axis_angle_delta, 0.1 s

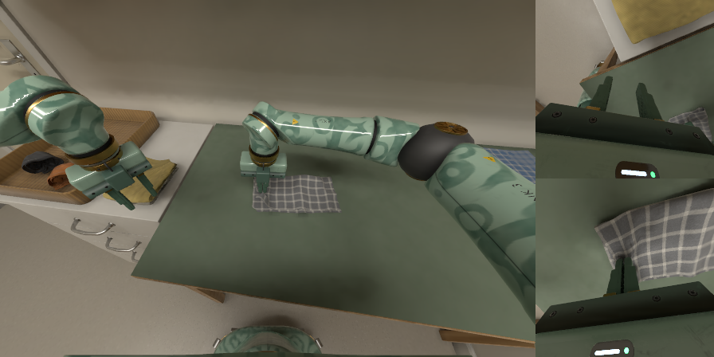R 507 15 835, 0 5 -100, -2 -100 -5, 2. L 423 292 911, -1 -1 -100, 72 -69 0, 40. Base. Head 0 50. Camera 194 0 1253, 64 0 -77, 0 -100 0

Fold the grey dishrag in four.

right position: 0.0 -0.8 1.4; rotation: 1.00 0.05 -0.06 1.8; gripper: 0.0
left position: 0.0 0.0 0.0
base: 0.0 0.0 0.0
